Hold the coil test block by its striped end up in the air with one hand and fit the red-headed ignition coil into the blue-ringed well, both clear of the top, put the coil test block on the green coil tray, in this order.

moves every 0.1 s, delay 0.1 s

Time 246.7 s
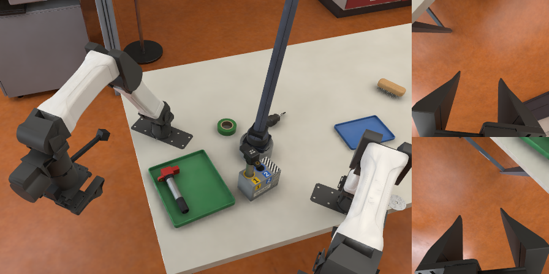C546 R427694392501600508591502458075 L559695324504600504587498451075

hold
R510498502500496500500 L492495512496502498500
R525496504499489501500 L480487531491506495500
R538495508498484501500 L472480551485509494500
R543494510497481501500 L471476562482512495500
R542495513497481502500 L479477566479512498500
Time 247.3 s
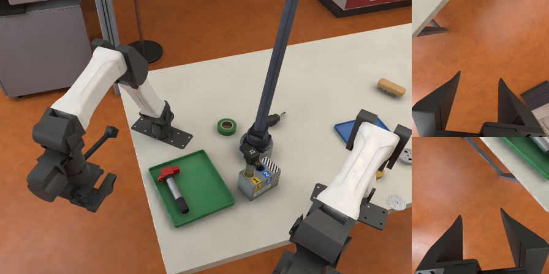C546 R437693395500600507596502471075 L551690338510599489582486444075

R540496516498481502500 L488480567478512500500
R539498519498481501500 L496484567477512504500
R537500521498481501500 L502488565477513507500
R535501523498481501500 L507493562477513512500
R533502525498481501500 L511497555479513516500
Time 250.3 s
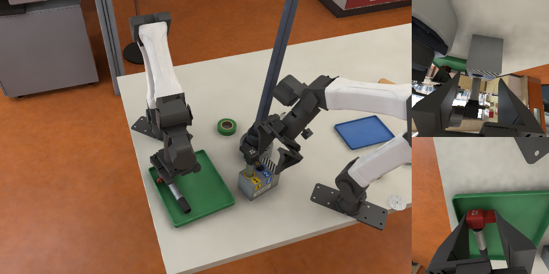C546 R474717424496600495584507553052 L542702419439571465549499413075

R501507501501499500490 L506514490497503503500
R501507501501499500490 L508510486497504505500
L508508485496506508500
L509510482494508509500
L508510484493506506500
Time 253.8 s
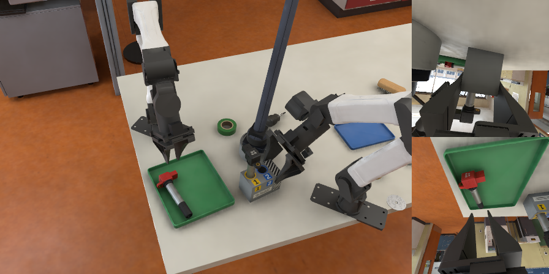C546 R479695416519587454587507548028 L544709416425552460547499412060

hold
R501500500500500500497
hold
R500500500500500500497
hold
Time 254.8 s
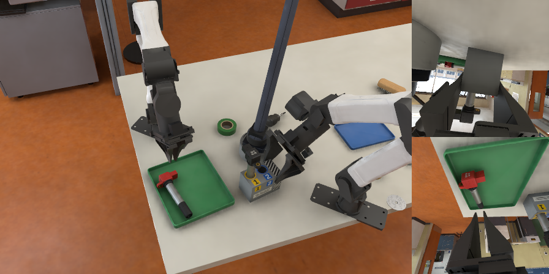C546 R479695416519587454587507548013 L544709416425552460547499412060

hold
R501500500500500500497
hold
R499501500501500500540
R496506502506499503540
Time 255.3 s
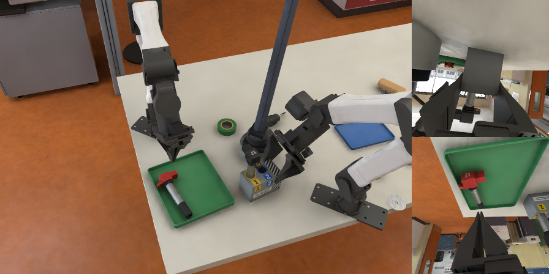C546 R479695416519587454587507548003 L544709416425552460547499412060

R493513505512498505540
R490517506516498508540
R489518505516499509524
R489518504516499509500
R489518504516499508500
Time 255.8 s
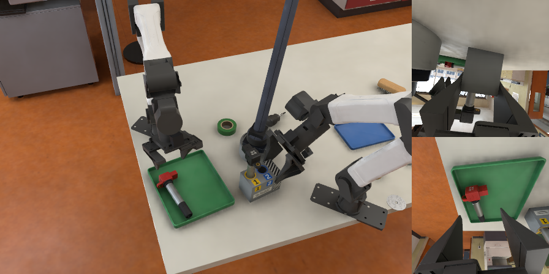C546 R476702418511596474586504552075 L544709416425552460547499412060

R492512503512499505500
hold
hold
hold
R501511498500501500491
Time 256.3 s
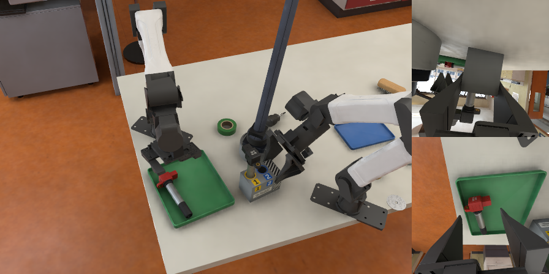C546 R475705420508598484585502553075 L544709416425552460547499412060

R503522498499502498500
R503529499
R501528502
R500525502
R500523502
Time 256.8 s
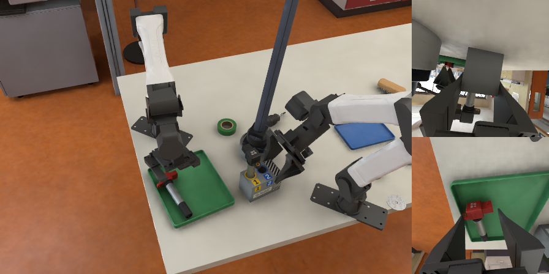C546 R475713419508598482586502552066 L544709416425552460547499412060

R499519502
R499514502
R500509502501500499500
hold
R500507502501500499460
R500507502501500499460
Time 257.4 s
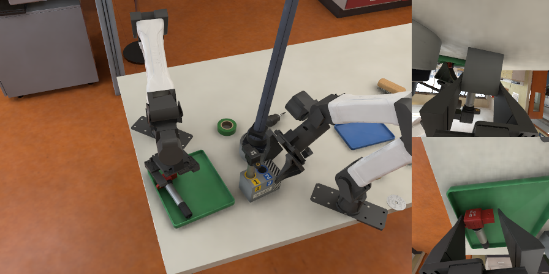C546 R475717419508598482586502551066 L544709416425552460547499412060

R501507502501500499460
R501506501501499499490
R501506501501499499490
R501506502501499499490
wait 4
R501490499497498498509
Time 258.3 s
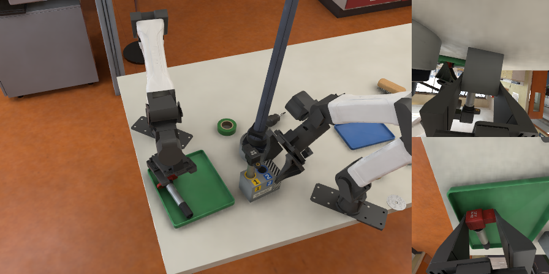C546 R475717419508598482586502551052 L544709416425552460547499412060

R501475496494497497500
R502465494491498495500
R503460491488499494500
R506459487485499493500
R507460485483499492500
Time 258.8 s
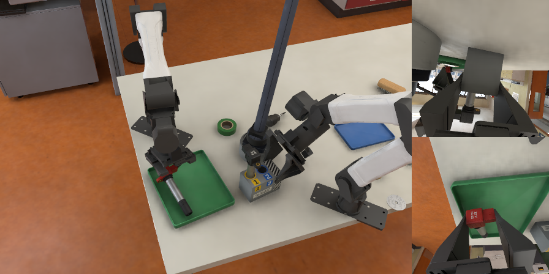C546 R475708419514596474585502552052 L544709416425552460547499412060

R508462482482499491500
R508465481480500490500
R507473484480500490500
R505481486481499491500
R503491491486499493500
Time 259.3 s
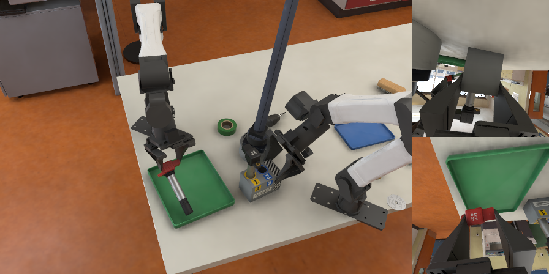C546 R478699415524587456586502551052 L544709416425552460547499412060

hold
hold
hold
R502495494495499499490 L500500500500500500490
R501496495
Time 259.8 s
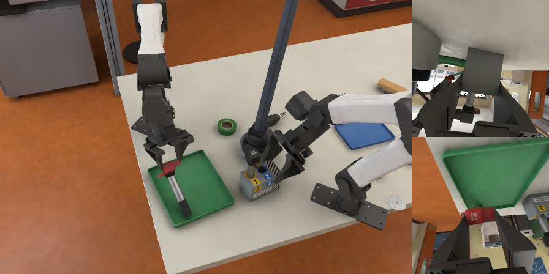C546 R478699415527584452586502551052 L544709416425552460547499412060

R501497494 L500500501
R501496493496499499500 L500499501
L498497500500500501500
R502495494 L496493500500499503500
R502489494497499499500 L492482502501499505500
R503481494 L488469502501498508500
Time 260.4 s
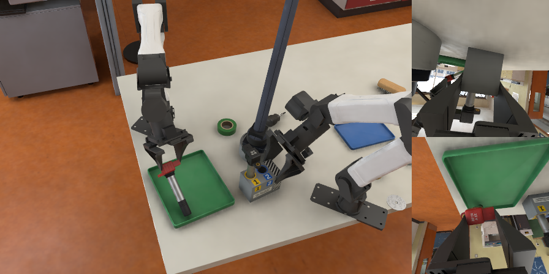C546 R477699415527583452586502551052 L544709416425552460547499412060

R505471495499501496500 L484454500499498510500
R507462493500503492500 L478441496497497513500
R510461493501505488500 L473436487493496514500
R512465494502506485500 L471439477488495513500
R513470496504507483500 L472446465483494511500
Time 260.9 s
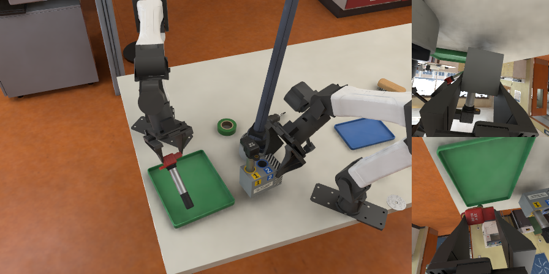C546 R480689416532583455588491546052 L542699413427552456546490412060

R514472496505508481500 L475452458479493510500
R514472495505508481500 L479455455477492509500
R514471494506508481500 L482455456477492509500
R515471494506507481500 L483453457478492509500
R516471494507507481500 L485451457477491508500
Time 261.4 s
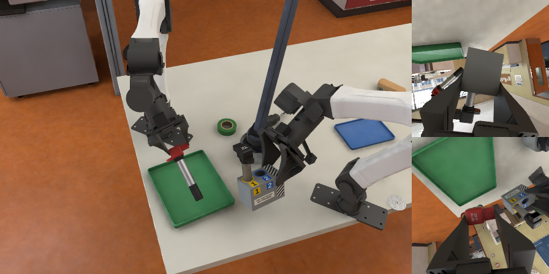C546 R485681416546579460588464531052 L541693398434546441545461420060

R516472494507507482500 L489451457477490507500
R515471493508507482500 L492450457476490506500
R515470493508507482500 L495450457476490504500
R515469492508507481500 L498450456476490503500
R516469492509506481500 L500449458476490503500
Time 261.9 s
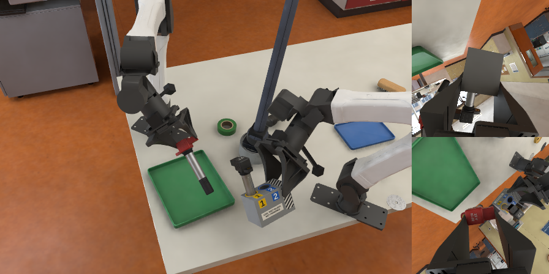C546 R490674414557574464581444514052 L542688384444540427541437434060

R515469491510505481500 L503448459475489502500
R515470489510505481500 L506449460475488501500
R514470488510505481500 L508449461476488500500
R515469488511505481500 L510448463476488499500
R516468488511504481500 L512448464476487497500
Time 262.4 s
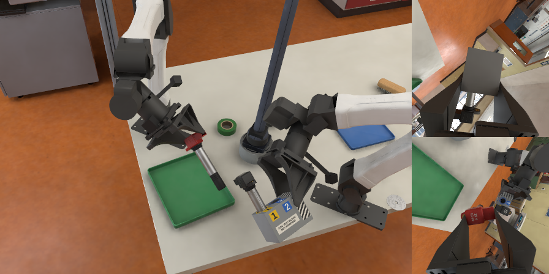C546 R495666410569565469567426493052 L547680371457532416530417453060

R517467487511504481500 L515448466476487496500
R517466486511503481500 L516448468476487496500
R517465485511503481500 L516448471477487497500
R516465485510502482500 L517451474478487497500
R515466486511502482500 L516454479479488498500
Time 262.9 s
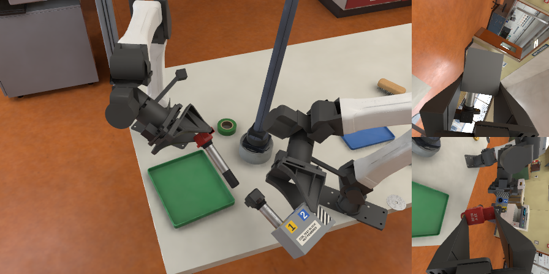C546 R501657404579555473548417471052 L554673360473524407512405472060

R514465485511501481500 L514457483480489499500
R513466485512501481500 L510461488
R512467486511500482500
R509470488509499485500
R507474490507499487500
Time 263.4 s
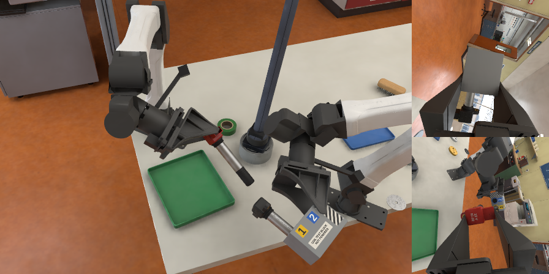C546 R505648396587544476528417451052 L557669357480520404504402479060

R505479494503498490500
hold
R504484501498497494500 L503468495
hold
hold
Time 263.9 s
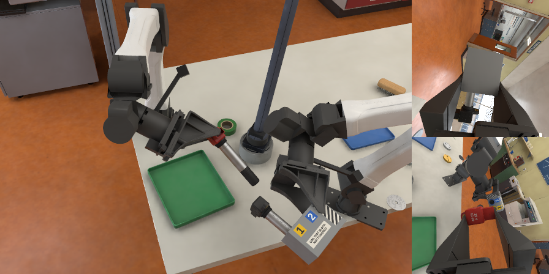C546 R506646394589540477522420445052 L556668357479520404504402479060

R508487498497499494500
R514488494497500493500
R521491487497500493500
R525494483498500494500
R528491478497499495500
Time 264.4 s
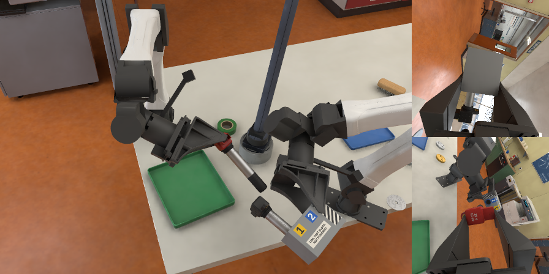C546 R510646389589537474517419445052 L556668357479520404504402479060

R530491474496498496500
R529494474
R526493477
R518490486
hold
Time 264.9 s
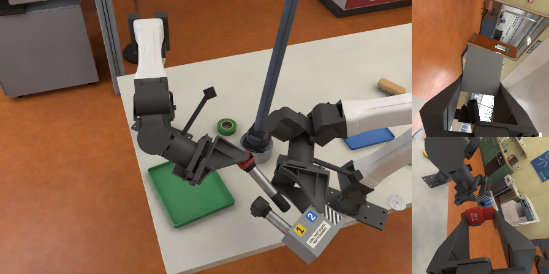C546 R521649378589536473516419444052 L556668357479520404504402479060

R505486499
hold
R504487499
R508492498
R511497497496497498500
R513495496495497498500
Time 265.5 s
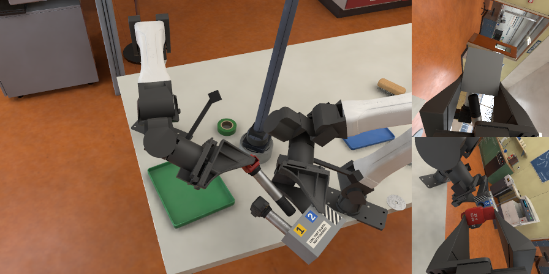C546 R524649376590536473516418445052 L556668357479520404504402479060

R512492495495498498500
R511487494
R510485494495498497500
R508486498493498495500
R505489503490498492500
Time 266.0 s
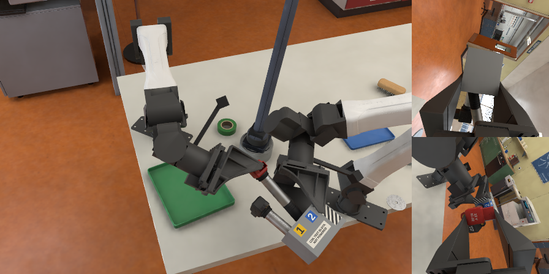C546 R527651375590536474517418445052 L556668357479520404504402479060

R503494505489498490500
R501495507487499490500
R500495508487499490500
R501496508487499490500
R502498507487500491500
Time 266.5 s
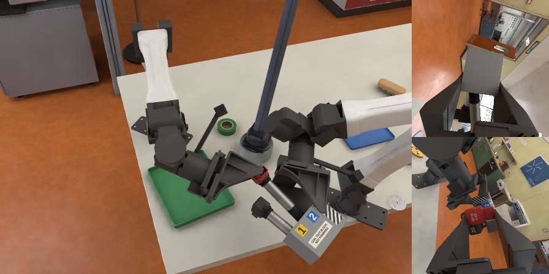C546 R528655374593523470506412452052 L557668356481519404504402480060

R502500505488501491500
R502501503488501492500
R502501502488502491500
R502502501488502491500
R501501502488502491500
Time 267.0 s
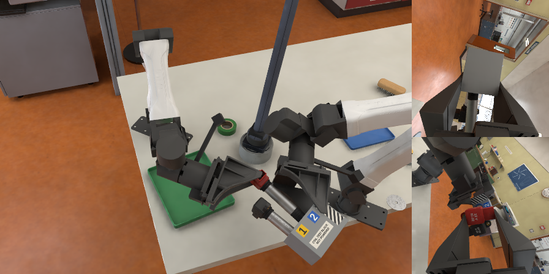C546 R529659374593511466497408460052 L557668356481519404504402480060

R500497502
hold
hold
hold
R506489497494500497500 L504470496486495508500
R513488493 L505469496486495509500
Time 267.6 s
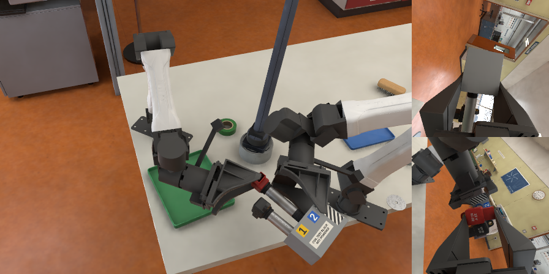C546 R529661374593505465492407465052 L557668356481519404505402480060

R518489486495502498500 L500469497487495512500
R520490480496504498500 L495469499488496516500
R518493477497507498500 L490469501490497520500
R516496474498510499500 L483471503493499524500
R515501469499514499500 L475474507496501528500
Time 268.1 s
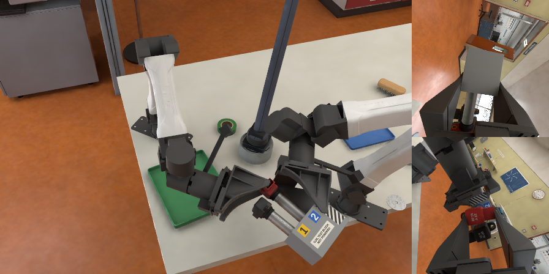C546 R533662371593504464491407465052 L558667356482517403506402481060

R513504464500517500500 L468475510498502532500
R513507460501520501500 L460476513501503536500
R513509455502522501500 L454476516504505539500
R513510456502523501500 L453477517506507539500
R512510457
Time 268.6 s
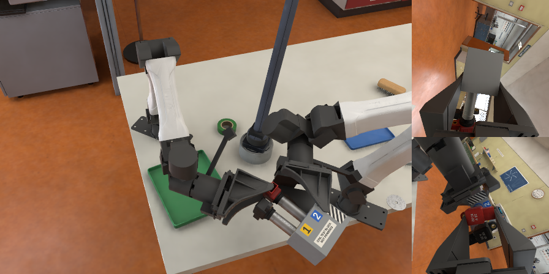C546 R535662368593504463490407465052 L558666356485513402510402485060

hold
R509507462501520501500 L457477516506507536500
R509504468500517500500 L466478514504505531500
R509500475499513500500 L476480510502503525500
R507496482497509499500 L486480507500501520500
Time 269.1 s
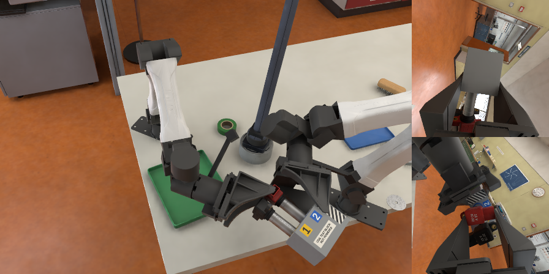C546 R536662367592505462490407464052 L558667356485514402511402484060

R505492489496505499500 L494479503497500514500
R503488497494500498500 L501477499494498508500
R502485504493496498500 L508476495491496503500
R500483512492492498500 L515475493488494497500
R498483518492490498500 L521474492486493494500
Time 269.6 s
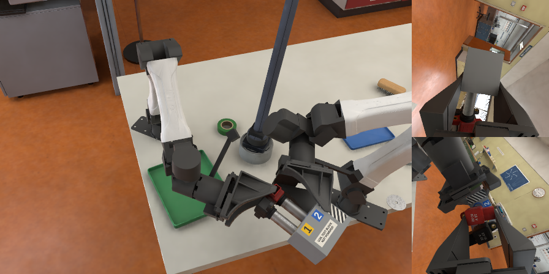C546 R536662367593505462490407465052 L559666356483515403509402483060

R498483520492489498500 L521473493486494494500
hold
L516470494485494496500
hold
hold
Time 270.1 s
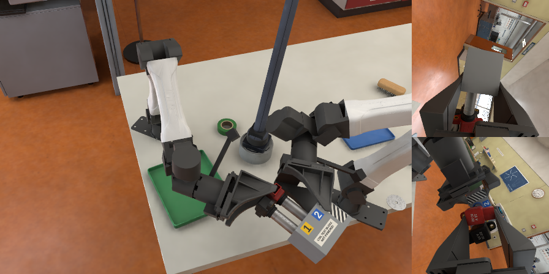C546 R536662368593504463490407465052 L559666356482516403506402482060

hold
R501489511495494498523 L510466495483494502500
R503493503497498498500 L508464495483494506500
R502494498498500498500 L505463496483495509500
R499495499
R491495509498499499500
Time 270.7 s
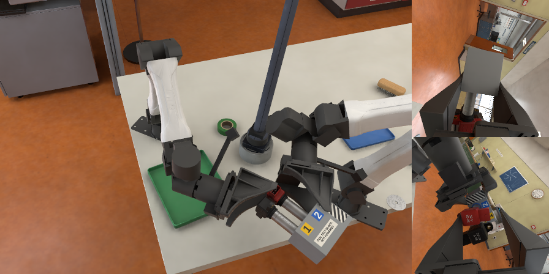C546 R536661368593503463489407465075 L559667356482516403503402483060

R480495517499499500500 L505465496485494511500
R469490514501504500500 L501468497488494510500
R463483503502510500500 L497472498493495509500
R464478490503515500500 L489475498499497508500
R466477481505517501500 L480476499503499510500
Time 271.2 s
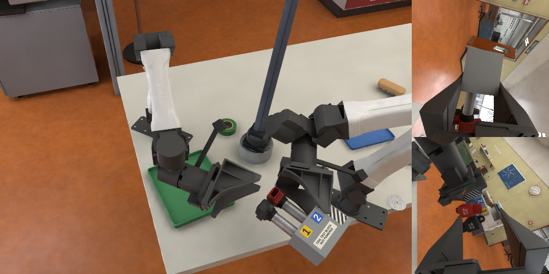C546 R525656369589504455487407465075 L558668356482522404499403477060

R466478477507519501500 L475476500506501513500
R465477474508520501500 L473476501507502512500
R463474477506520501500 L471476501508502512500
R462474481505520501500 L468476501508503513500
R461474486505520502500 L465476503509504515500
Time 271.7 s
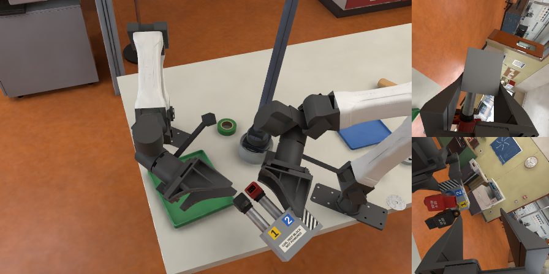C546 R512651361575512435480411460075 L545671358470544415495411456060

R460476489506520502500 L461474505509504517500
R459478492506520502500 L458473506509505518500
R459479494506520502500 L456473507509505518500
R459480497506520502500 L455473507510506518500
R459480501506520502500 L453471508510507520500
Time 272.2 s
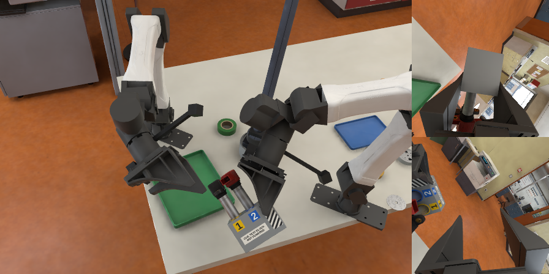C546 R493644357551524418471414457075 L529676366456566439484427433060

R458481505506520502500 L452468509510508521500
R459483508506520502500 L450466511510508522500
R459485511506520503500 L447466513511509523500
R460486514506519503500 L445465515511510524500
R465488515506517502500 L444464516511510525500
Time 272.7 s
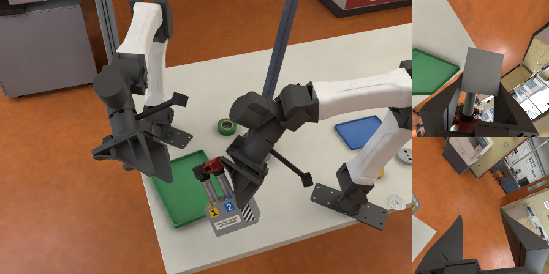C546 R476639361525535410463417457075 L518680375446577466472446420060

R471489514505514502500 L441461516512511527500
R481491510503509501500 L439458517512512529500
L436454518512513531500
L435453519512513532500
L434452520513514532500
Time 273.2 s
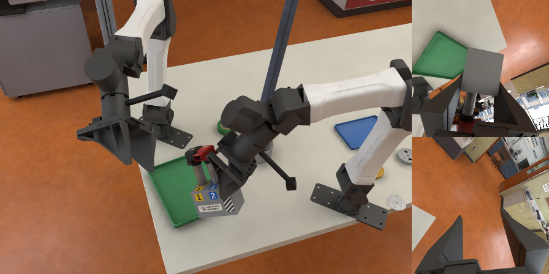C546 R469638365515540410460419457075 L511684386442581496459466416060

L436452521513514532500
L437451522513515533500
L439451524513516533500
L440450525514517533500
L443450525514518533500
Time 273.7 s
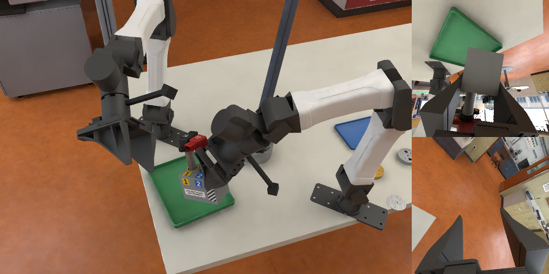C546 R469638365515540410460419457075 L503687395439576521447481417060

L447450526514519533500
L450449526514519533500
L454448526515520533500
L459450526515520532500
L463454526515521531500
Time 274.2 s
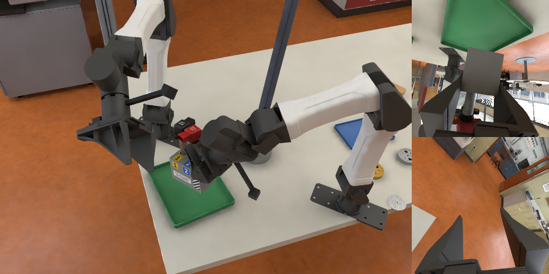C546 R469638365515540410460419457075 L496688405440562550433494426060

L468462524513519530500
L471469520512517528500
L475472516509513525500
L477471512
L479464509505509523500
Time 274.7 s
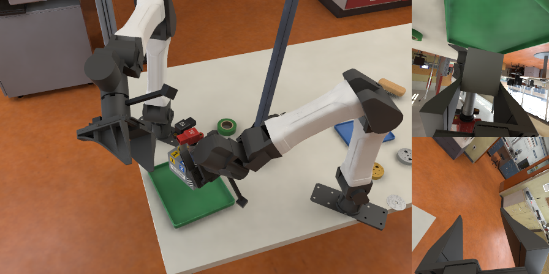C546 R469638365515540410460419457075 L494696410444554563426501433060

hold
L480452510
hold
L482453511
L484463509504509522500
L484472507503508522500
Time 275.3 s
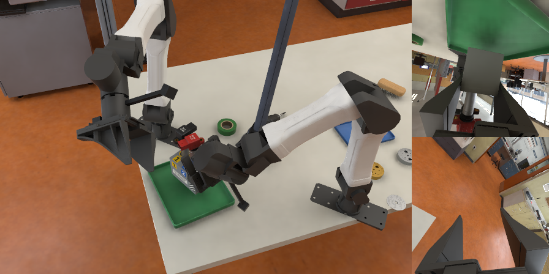C546 R469638365515540410460419457075 L495699410445555563426503432060

L483476506502508523500
L481474506502508523500
L479472506502507522500
L478472505502506521500
L481477503501505516500
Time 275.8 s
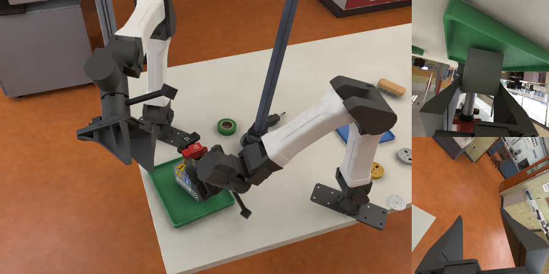C546 R469638365515540410460419457075 L497707409445555562426502433060

L487485502501503510500
L493495499500501505500
L497504497500499501500
L498506497499499500500
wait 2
L498505496499499501515
L498504496
hold
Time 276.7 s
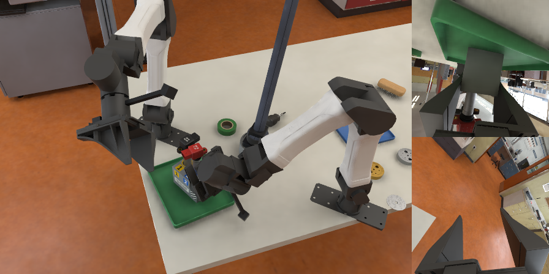C546 R469638365515540410460419457075 L496708409443554562426499433062

L499501496499500501500
L502490493499500502500
L506476489500501503500
L509467487
L509461486
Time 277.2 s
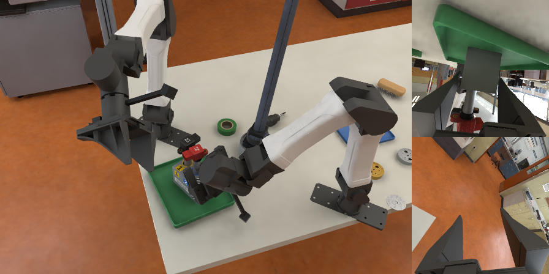C546 R469638365515540410460419457075 L497707407443554562426499433075

R497494502499502500500 L511456483
L514453481
L517449480
L517450482
L513462488
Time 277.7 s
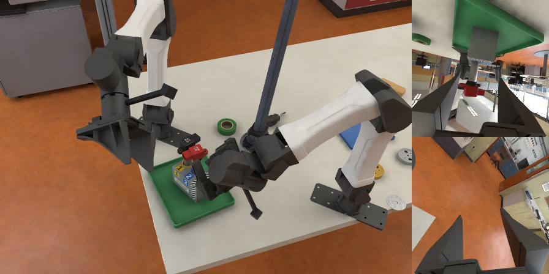C546 R469638365514540410460419458075 L503689400443553563425499434075

L507477494
hold
hold
hold
hold
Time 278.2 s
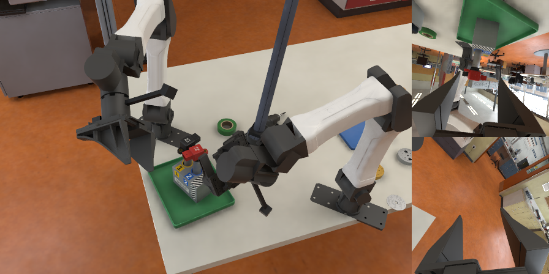C546 R469638365514540410460419458075 L506683398443553563425499434075

hold
hold
hold
hold
hold
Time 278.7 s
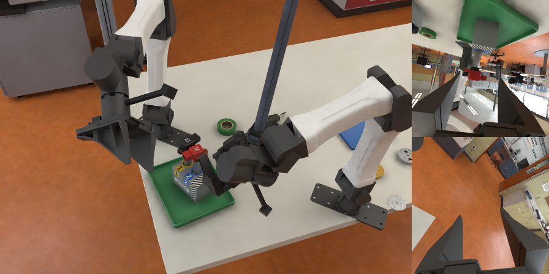C546 R469638365514540409460419458075 L506683398443553563425499434075

hold
hold
hold
hold
hold
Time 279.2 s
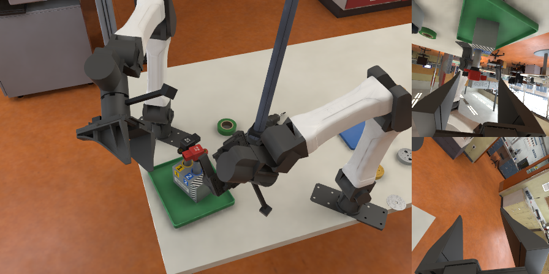C546 R469638365514540409460419458075 L506683398443553563425499434075

done
